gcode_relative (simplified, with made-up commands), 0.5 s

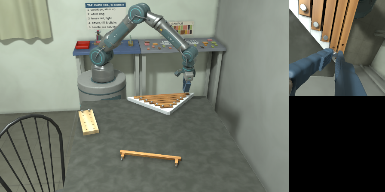R 472 378 825, -18 9 -98, -89 42 20, 11. Base. Camera 1700 -596 1584, -77 43 -46, 48 88 0

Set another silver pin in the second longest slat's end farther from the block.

G91 G1 X-1.8 Y0.5 Z-11.7 A-0.2 B1.1 C0.0 S0.4
